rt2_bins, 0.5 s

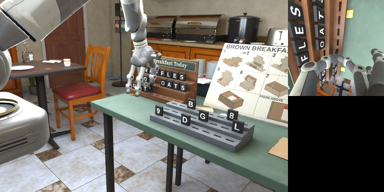R 748 109 85, 32 -3 -95, -94 7 -32, 6, tips 0 -16 176, 30 110 168, 0 13 178, -30 110 168. Base. Camera -73 -571 340, 72 63 -29, 66 -75 1

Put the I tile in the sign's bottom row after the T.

0 129 128 123 128 132 128 255 128 128 128 128 128 128 128 128 128 128 128 128 128 128 128
